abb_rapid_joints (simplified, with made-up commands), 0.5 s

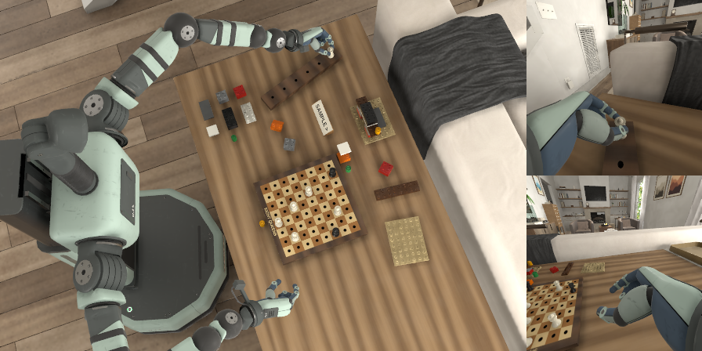R joints 119 82 53 124 22 14 -21, 509 -241 159, 26 72 -65, 94 -34 1, 18, tips 13 18 104, 13 61 105, 5 36 62, -8 33 55. L joints 105 47 27 63 6 10 16, 681 482 56, 59 -34 -73, -50 -86 -1, 4, tips 13 -28 104, 13 -53 105, 6 -37 55, -9 -34 50. Torso joints 588. Base. Camera 595 -526 1868, -7 32 -94, 99 -5 -9
T_ROB_R: MoveAbsJ [119.3,82.1,52.8,123.6,22.3,13.5,-20.7], v10, fine, tool0;
T_ROB_R: g_MoveTo 17.6;
T_ROB_R: Set_thumb [12.9,18.4,104.4];
T_ROB_R: Set_index [13.1,60.8,104.9];
T_ROB_R: Set_middle [5.4,36.3,62.1];
T_ROB_R: Set_ring [-8.3,33.4,55.1];
T_ROB_L: MoveAbsJ [104.5,46.7,26.6,63.1,5.6,10.1,16.0], v10, fine, tool0;
T_ROB_L: g_MoveTo 3.7;
T_ROB_L: Set_thumb [12.8,-28.3,104.3];
T_ROB_L: Set_index [12.8,-52.5,105.0];
T_ROB_L: Set_middle [5.8,-36.7,54.9];
T_ROB_L: Set_ring [-8.8,-33.8,49.9];
Set_torso [588.1];
Set_base [0.0,0.0,0.0];

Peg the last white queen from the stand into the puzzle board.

T_ROB_R: MoveAbsJ [119.3,82.1,52.8,123.7,22.3,13.5,-20.7], v10, fine, tool0;
T_ROB_R: g_MoveTo 17.9;
T_ROB_R: Set_thumb [13.0,18.2,104.4];
T_ROB_R: Set_middle [5.4,36.3,61.7];
T_ROB_R: Set_ring [-8.3,33.7,54.4];
T_ROB_L: MoveAbsJ [115.9,48.7,25.0,72.5,12.0,11.6,14.8], v150, fine, tool0;
T_ROB_L: g_MoveTo 0.0;
T_ROB_L: Set_thumb [13.8,-39.0,101.3];
T_ROB_L: Set_index [15.1,-41.8,102.0];
T_ROB_L: Set_middle [5.8,-37.7,52.9];
T_ROB_L: Set_ring [-8.8,-35.8,47.2];
Set_base [-0.3,0.2,0.0];
